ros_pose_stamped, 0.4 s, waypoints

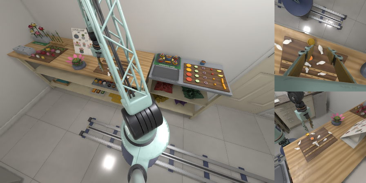R 532 -463 111, 2 -1 -100, 98 20 2, 62. Base. Camera 2 141 745, 18 -55 -81, -95 -31 0
pose: {position: {x: 0.5321, y: -0.4631, z: 0.1107}, orientation: {x: 0.634, y: 0.773, z: 0.004, w: 0.011}}
gripper: {position: 0.0620}
base: {forward: 0.0000, left: 0.0000, turn_left: 0.000}

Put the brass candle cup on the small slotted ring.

pose: {position: {x: 0.4752, y: -0.4563, z: 0.0727}, orientation: {x: 0.637, y: 0.770, z: 0.002, w: -0.001}}
base: {forward: 0.0003, left: 0.0000, turn_left: 0.000}
